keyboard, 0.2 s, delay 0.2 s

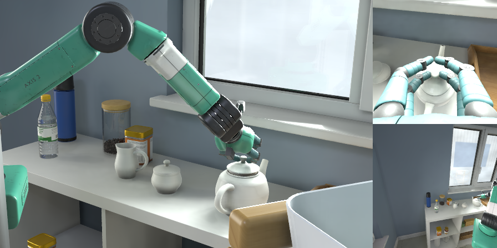R 158 440 1305, 32 58 75, 92 -1 -39, 1, tips 19 -10 145, 18 7 143, -18 16 146, -18 -16 146. Camera 607, 0 27 96, 100 -2 0

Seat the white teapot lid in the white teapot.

> x1
